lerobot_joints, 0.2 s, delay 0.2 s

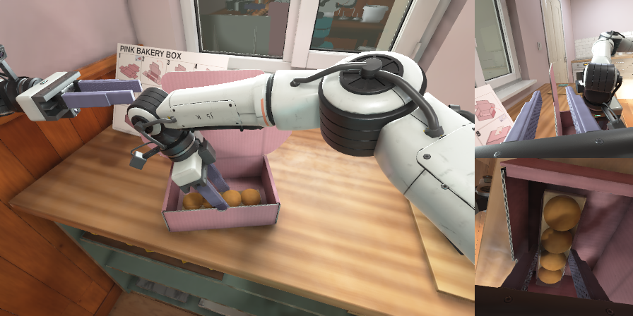R joints 100 -12 -112 58 -78 98 -23, 481 -5 44, 0 -41 -91, 100 0 0, 54. L joints 96 43 -111 52 16 83 80, 584 166 272, 0 -100 0, -100 0 2, 44. Torso joints 298. Base. Camera 154 -8 455, 75 -7 -66, -9 -100 0
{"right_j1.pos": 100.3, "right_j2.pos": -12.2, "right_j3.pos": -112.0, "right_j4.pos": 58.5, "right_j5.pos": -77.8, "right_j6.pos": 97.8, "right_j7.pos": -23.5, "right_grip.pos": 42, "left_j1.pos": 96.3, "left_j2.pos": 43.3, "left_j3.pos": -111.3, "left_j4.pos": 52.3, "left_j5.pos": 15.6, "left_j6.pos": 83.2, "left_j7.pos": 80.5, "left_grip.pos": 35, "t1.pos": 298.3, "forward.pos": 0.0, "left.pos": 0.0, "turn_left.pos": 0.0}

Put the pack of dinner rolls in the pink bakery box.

{"right_j1.pos": 98.3, "right_j2.pos": -12.1, "right_j3.pos": -112.9, "right_j4.pos": 58.3, "right_j5.pos": -78.8, "right_j6.pos": 95.8, "right_j7.pos": -23.1, "right_grip.pos": 54, "left_j1.pos": 96.3, "left_j2.pos": 43.3, "left_j3.pos": -111.3, "left_j4.pos": 52.3, "left_j5.pos": 15.6, "left_j6.pos": 83.3, "left_j7.pos": 80.5, "left_grip.pos": 35, "t1.pos": 298.3, "forward.pos": -0.1, "left.pos": -0.1, "turn_left.pos": 0.0}
